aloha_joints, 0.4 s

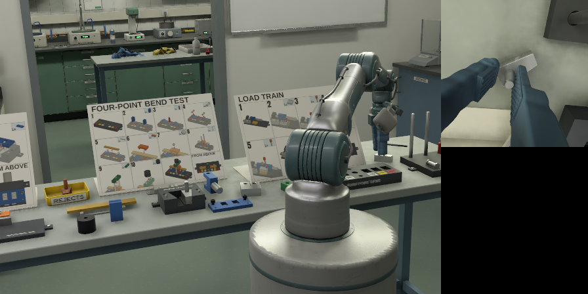R joints 40 65 44 -2 70 -122, 604 -498 38, -1 -3 -100, -99 13 0, 21. Torso joints 131. Base. Camera -1154 523 637, 93 -23 -28, -25 -97 -4
[0.705, 1.132, 0.768, -0.033, 1.221, -2.133, 0.24, 0.131, 0.000, 0.000, 0.000]

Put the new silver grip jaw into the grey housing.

[0.706, 1.132, 0.768, -0.033, 1.224, -2.133, 0.00, 0.131, 0.000, 0.000, 0.000]
